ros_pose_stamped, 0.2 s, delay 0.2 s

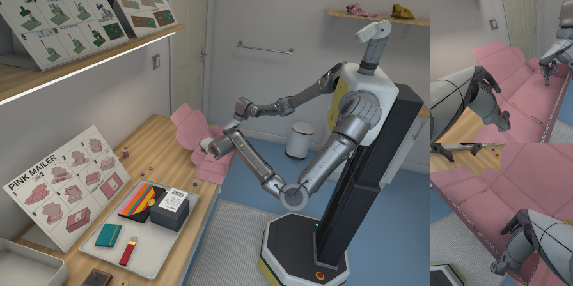R 566 -40 33, -36 8 -93, 90 30 -33, 50, tips 11 4 134, 16 92 139, 7 49 68, -11 46 61. L 636 183 100, -3 -44 -90, -84 50 -22, 29, tips 14 -18 127, 17 -79 123, 7 -47 80, -11 -44 71. Base. Camera 378 1204 851, 20 -81 -55, -96 -28 7
right_pose: {position: {x: 0.5660, y: -0.0401, z: 0.0332}, orientation: {x: -0.586, y: -0.788, z: 0.080, w: 0.172}}
right_gripper: {position: 0.0501}
right_thumb: {thumb_x: 0.0110, thumb_y: 0.0043, thumb_z: 0.1335}
right_index: {index_x: 0.0161, index_y: 0.0922, index_z: 0.1386}
right_middle: {middle_x: 0.0067, middle_y: 0.0490, middle_z: 0.0678}
right_ring: {ring_x: -0.0106, ring_y: 0.0463, ring_z: 0.0606}
left_pose: {position: {x: 0.6360, y: 0.1830, z: 0.0996}, orientation: {x: 0.464, y: -0.857, z: 0.190, w: 0.118}}
left_gripper: {position: 0.0289}
left_thumb: {thumb_x: 0.0138, thumb_y: -0.0179, thumb_z: 0.1273}
left_index: {index_x: 0.0170, index_y: -0.0788, index_z: 0.1230}
left_middle: {middle_x: 0.0066, middle_y: -0.0472, middle_z: 0.0796}
left_ring: {ring_x: -0.0108, ring_y: -0.0435, ring_z: 0.0708}
base: {forward: 0.0000, left: 0.0000, turn_left: 0.000}

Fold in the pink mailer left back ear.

right_pose: {position: {x: 0.5635, y: -0.0418, z: 0.0200}, orientation: {x: -0.583, y: -0.784, z: 0.099, w: 0.189}}
right_gripper: {position: 0.0339}
right_thumb: {thumb_x: 0.0114, thumb_y: 0.0172, thumb_z: 0.1342}
right_index: {index_x: 0.0163, index_y: 0.0951, index_z: 0.1376}
right_middle: {middle_x: 0.0067, middle_y: 0.0490, middle_z: 0.0677}
right_ring: {ring_x: -0.0106, ring_y: 0.0464, ring_z: 0.0606}
left_pose: {position: {x: 0.6534, y: 0.2090, z: 0.0928}, orientation: {x: 0.567, y: -0.775, z: 0.244, w: 0.134}}
left_gripper: {position: 0.0251}
left_thumb: {thumb_x: 0.0143, thumb_y: -0.0198, thumb_z: 0.1222}
left_index: {index_x: 0.0158, index_y: -0.0823, index_z: 0.1235}
left_middle: {middle_x: 0.0066, middle_y: -0.0475, middle_z: 0.0800}
left_ring: {ring_x: -0.0108, ring_y: -0.0426, ring_z: 0.0713}
